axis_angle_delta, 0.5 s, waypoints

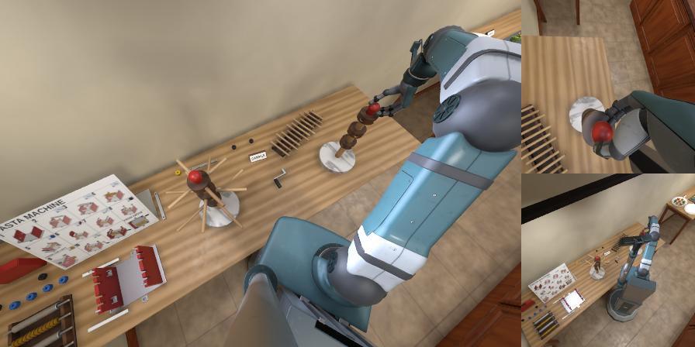R 651 41 1233, -3 60 -80, 4 -80 -60, 33, tips 12 21 124, 24 68 125, 6 70 125. Base. Camera -6 200 1737, 38 19 -90, 45 -89 0

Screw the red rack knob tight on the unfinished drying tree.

position: 0.0 0.1 -0.2; rotation: -0.05 0.79 0.61 0.3; gripper: 5.3; thumb: 0.2 -0.8 0.0; index: 0.0 1.2 0.0; middle: 0.0 1.0 0.0
base: 0.0 0.0 0.0
